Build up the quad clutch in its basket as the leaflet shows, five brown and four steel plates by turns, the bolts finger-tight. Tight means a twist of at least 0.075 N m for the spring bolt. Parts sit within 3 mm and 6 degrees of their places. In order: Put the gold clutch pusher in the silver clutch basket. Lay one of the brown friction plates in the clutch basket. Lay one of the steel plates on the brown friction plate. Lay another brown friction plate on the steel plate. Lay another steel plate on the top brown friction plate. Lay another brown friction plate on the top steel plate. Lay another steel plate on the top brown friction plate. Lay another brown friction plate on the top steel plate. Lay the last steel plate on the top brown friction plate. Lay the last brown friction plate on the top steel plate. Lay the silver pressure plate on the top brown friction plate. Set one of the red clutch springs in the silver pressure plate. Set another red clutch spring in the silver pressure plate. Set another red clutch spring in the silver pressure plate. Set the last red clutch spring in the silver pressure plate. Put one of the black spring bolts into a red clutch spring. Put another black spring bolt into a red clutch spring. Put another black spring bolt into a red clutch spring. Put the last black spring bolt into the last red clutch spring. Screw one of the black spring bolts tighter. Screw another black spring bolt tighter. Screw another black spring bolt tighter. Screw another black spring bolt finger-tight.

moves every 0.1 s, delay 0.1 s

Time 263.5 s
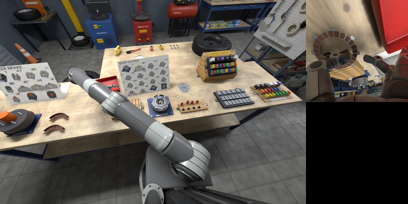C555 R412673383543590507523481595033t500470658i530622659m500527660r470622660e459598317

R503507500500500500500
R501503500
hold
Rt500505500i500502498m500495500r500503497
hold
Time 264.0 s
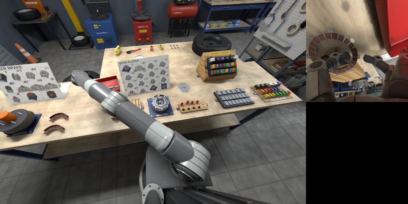C555 R413676383543590507523481595033t500470658i530622659m500527660r470622660e459597316

Rt500505500m500495500
Rt500503500m500495500
Rt500503500m500495500
Rt500503500m500495500
Rt500504500m500495500
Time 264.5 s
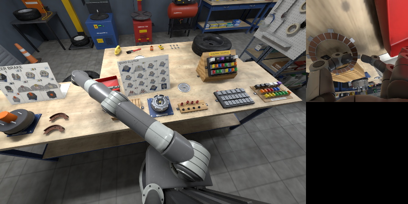C555 R413676383543590507523481595020t500476658i530621660m500519660r470621660e459597316

Rt500504500m500495500
Rt500505499m500500499
Rt500500499m500498499
Rt500501498i500501499m500494497r500501499
Ri500496503r500497503
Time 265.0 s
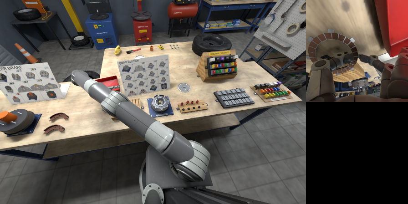C555 R413676383543590507523481595013t500480658i530621660m500517661r470621660e459597316

Rt500502499i500494505m500493497r500494504
Rt500503499i500494504r500494504
Ri500497502r500494505
Ri500498501r500492505
Ri500501499r500492505
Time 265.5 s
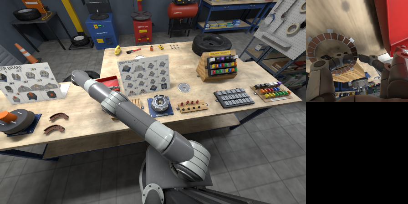C555 R413676383543590507523481595013t500479658i530610669m500515661r470614666e459597316

hold
Rr500494503
R500498500
R499492500t500502499r500495503
R498486499
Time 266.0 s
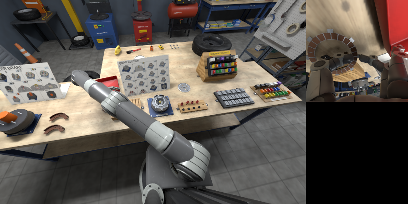C555 R413676383543590507523481596013t500479658i530606671m500515661r470602673e459597316

R498483499
R500480498500502501500
R503472495501505502500
R507462492501507502500
R510454490501508503500
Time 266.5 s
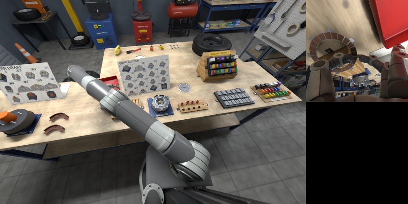C555 R413666381542590506527481594013t500479658i530606671m500515660r470600674e460591315

R516454491501510504500
R527461491502513505500
R536471492502514505500
R544482493502514505500
R550492494502515506500
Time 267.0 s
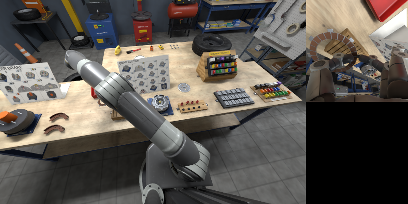C555 R427644376534594501550481585013t500479658i530606671m500515660r470600674e474558306

R554496494502516506500
R555496495502516506500
R554497495502515506500
R554497495502515505500
R554498496502515505500
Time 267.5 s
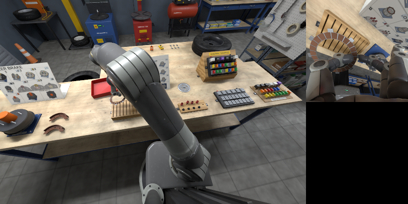C555 R456642373522597497574485565012t500479658i530606671m500514660r470600674e495538298

R553499497502514505500
R554501497502513505500
R554502497502512505500
R553503499502512504500
R553504500501511504500
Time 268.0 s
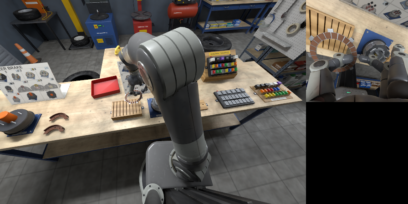C555 R483642372512599497588491546013t500479658i530606671m500514660r470600674e509529293

R553505500501510504500
R554505500502510504500
R554506501502511504500
R552507501501510503500
R545512501501508502500
